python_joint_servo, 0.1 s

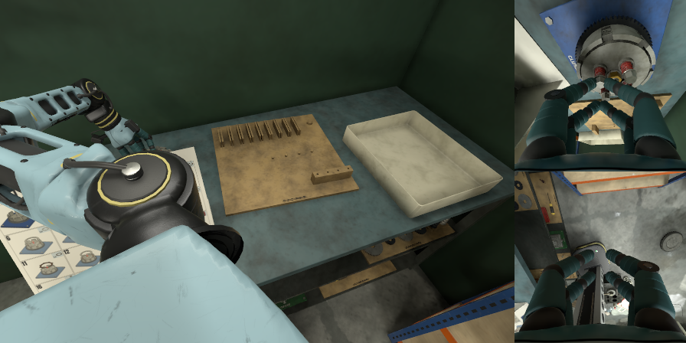R joints 95 64 -84 113 -84 98 -23, 434 -259 274, 0 0 -100, -30 -95 0, 15, tips 19 -16 131, 19 15 131, -19 16 131, -19 -16 131. L joints 88 133 -110 72 -58 72 -9, 82 681 122, 34 -18 -92, 48 88 0, 7, tips 19 11 130, 19 -12 131, -19 -5 129, -19 5 129. Torso joints 743. Base. Head 58 49. Camera 92 67 641, 34 56 -75, 85 -52 0
right.servo_j([1.657, 1.114, -1.471, 1.969, -1.470, 1.717, -0.406])
right.gripper.move(0.015)
right.move_thumb(0.019, -0.016, 0.131)
right.move_index(0.019, 0.015, 0.131)
right.move_middle(-0.019, 0.016, 0.131)
right.move_ring(-0.019, -0.016, 0.131)
left.servo_j([1.540, 2.329, -1.927, 1.259, -1.012, 1.256, -0.165])
left.gripper.move(0.007)
left.move_thumb(0.019, 0.011, 0.130)
left.move_index(0.019, -0.012, 0.131)
left.move_middle(-0.019, -0.005, 0.129)
left.move_ring(-0.019, 0.005, 0.129)
torso.move(0.743)
base.move(0.000, 0.000, 0.000)
head.move(1.020, 0.850)

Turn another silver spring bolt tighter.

right.servo_j([1.659, 1.112, -1.469, 1.968, -1.468, 1.721, -0.404])
right.move_thumb(0.019, -0.016, 0.130)
right.move_ring(-0.019, -0.015, 0.130)
left.servo_j([1.586, 2.148, -1.952, 1.051, -1.105, 1.530, -0.812])
left.gripper.move(0.000)
left.move_thumb(0.019, -0.003, 0.124)
left.move_index(0.019, 0.013, 0.117)
left.move_middle(-0.019, 0.013, 0.118)
left.move_ring(-0.019, -0.013, 0.118)
torso.move(0.741)
head.move(1.019, 0.850)
